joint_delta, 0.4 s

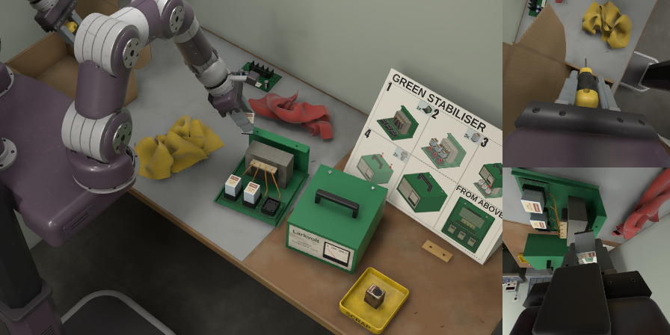R joints -13 27 65 62 -63 29 -55, 494 -186 1000, 28 -38 -88, 82 57 1, 34. L joints 32 1 60 96 58 36 16, 377 256 1099, 29 -41 -86, -95 -23 -21, 33. Torso joints 901. Base. Camera -496 -1006 2313, 51 41 -76, 63 -78 0

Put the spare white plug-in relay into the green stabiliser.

R603433582528449506595490 L500499500500500500500467
